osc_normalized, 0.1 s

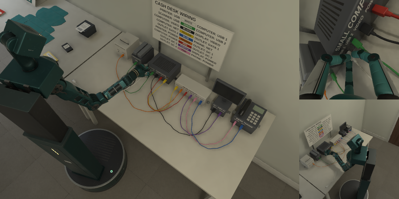R 580 -326 55, 67 -25 -70, -65 26 -72, 6, tips 0 -3 145, 13 8 150, -13 8 151. Base. Camera -394 -667 1292, 50 17 -85, 28 -96 -3

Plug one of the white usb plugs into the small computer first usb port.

[0.000, 0.000, 0.000, 0.000, 0.000, 0.000, 1.00, 0.000, 0.000, 0.000, 0.000, 0.000, 0.000, 0.000, 0.000, 0.000, 0.000, 0.000, 0.000]
